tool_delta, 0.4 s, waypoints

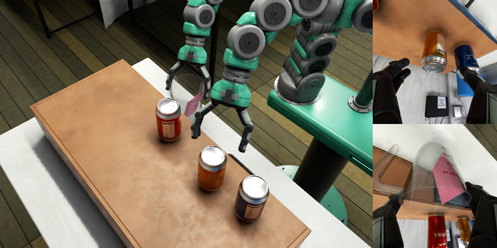R 3 816 795, -15 85 -51, 96 0 -27, 112, tips 0 -65 146, 12 63 147, -12 65 146. L 80 672 488, -21 82 -53, 93 0 -37, 100, tips 0 59 146, 12 -58 147, -12 -58 147. Camera 973, 0 78 62, 100 0 0

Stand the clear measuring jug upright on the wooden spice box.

R496500494500500500485t500512502i500489502m500486502 L500500500500500500501t500500500i500500500m500500500
